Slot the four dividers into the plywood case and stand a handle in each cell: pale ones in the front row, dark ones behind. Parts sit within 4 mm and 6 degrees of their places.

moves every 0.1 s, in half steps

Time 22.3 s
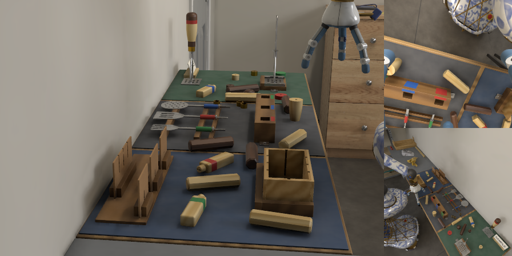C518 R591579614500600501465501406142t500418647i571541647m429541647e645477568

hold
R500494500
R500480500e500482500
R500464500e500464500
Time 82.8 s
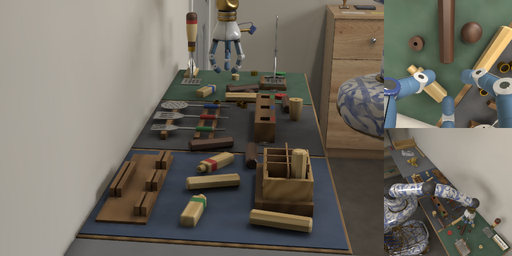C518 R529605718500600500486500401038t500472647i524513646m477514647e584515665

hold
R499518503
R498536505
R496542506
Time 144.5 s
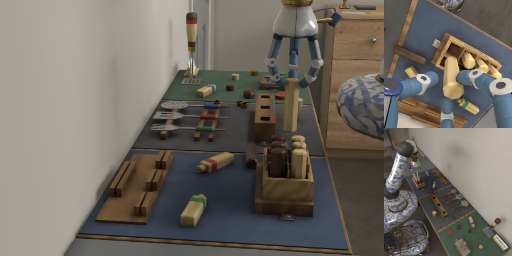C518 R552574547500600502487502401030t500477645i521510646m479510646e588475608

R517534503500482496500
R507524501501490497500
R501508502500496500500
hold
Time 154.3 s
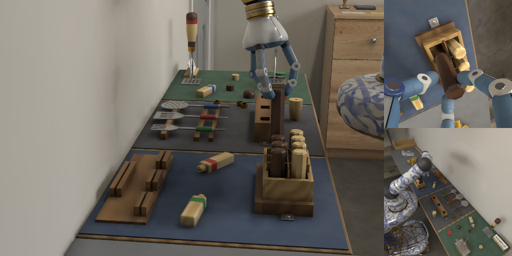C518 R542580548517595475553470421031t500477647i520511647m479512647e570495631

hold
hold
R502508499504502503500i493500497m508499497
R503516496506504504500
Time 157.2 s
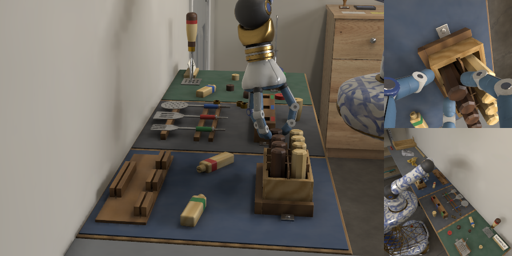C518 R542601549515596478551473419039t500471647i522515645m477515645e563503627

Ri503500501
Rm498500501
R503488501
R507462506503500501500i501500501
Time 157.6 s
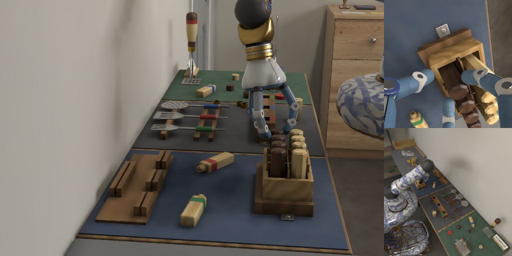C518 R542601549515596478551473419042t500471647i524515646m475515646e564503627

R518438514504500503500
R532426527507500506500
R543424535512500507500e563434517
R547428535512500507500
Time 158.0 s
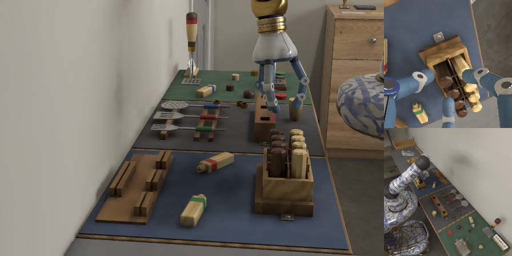C518 R548586554511598483552480417042t500471647i525515647m475515646e574491630

R542442533511500506500
R535468528508498503500
R522490518504498500500
R509498509
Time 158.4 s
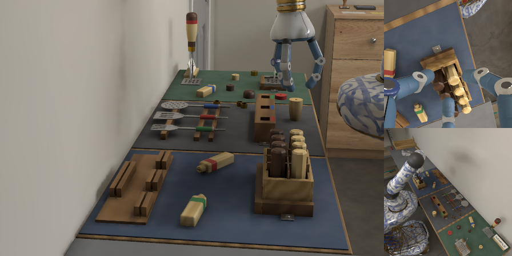C518 R555579560508599488553486417042t500471647i525515647m475515646e585482632

hold
hold
hold
hold
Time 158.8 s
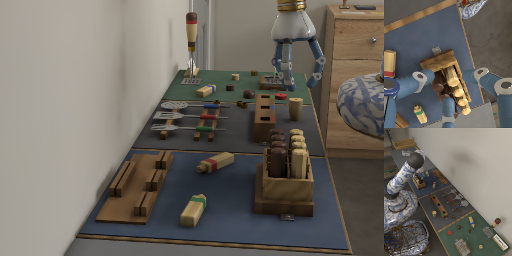C518 R555578560508599489553486417042t500471647i525515647m475515646e585482632

hold
hold
hold
hold
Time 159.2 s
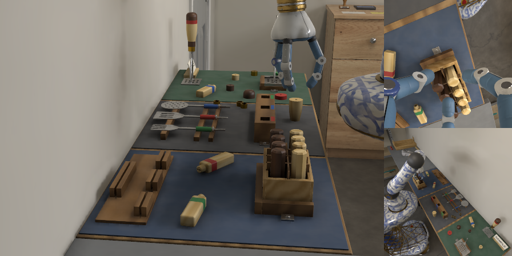C518 R555578560508599489553486417042t500471647i525515647m475515646e585482632

done
